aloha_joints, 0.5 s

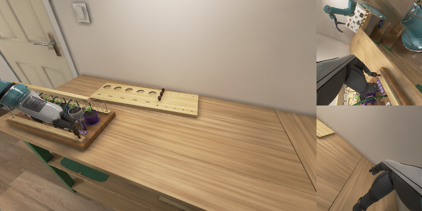R joints 89 54 -28 118 70 -115 43, 502 -308 239, 0 0 -100, 100 0 0, 96, tips 15 -12 123, 21 106 124, 4 106 125. L joints 122 119 -93 121 120 -77 -80, 342 448 93, 33 8 -94, -24 97 0, 15, tips 15 -25 124, 15 -68 126, 6 -43 74. Torso joints 172. Base. Head 27 37. Camera 206 40 417, 70 37 -61, 46 -89 0
[2.134, 2.080, -1.621, 2.114, 2.097, -1.350, -1.398, 0.16, 0.015, -0.025, 0.124, 0.015, -0.068, 0.126, 0.006, -0.043, 0.074, 1.556, 0.948, -0.483, 2.051, 1.229, -2.009, 0.745, 1.00, 0.015, -0.012, 0.123, 0.021, 0.106, 0.124, 0.004, 0.106, 0.125, 0.172, 0.000, 0.000, 0.000, 0.479, 0.653]

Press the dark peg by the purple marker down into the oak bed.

[2.117, 2.090, -1.681, 2.117, 2.075, -1.295, -1.440, 0.16, 0.016, -0.026, 0.124, 0.016, -0.067, 0.125, 0.006, -0.043, 0.074, 1.558, 0.946, -0.484, 2.051, 1.229, -2.010, 0.746, 1.00, 0.015, -0.012, 0.123, 0.021, 0.106, 0.124, 0.004, 0.106, 0.125, 0.172, 0.000, 0.000, 0.000, 0.477, 0.655]
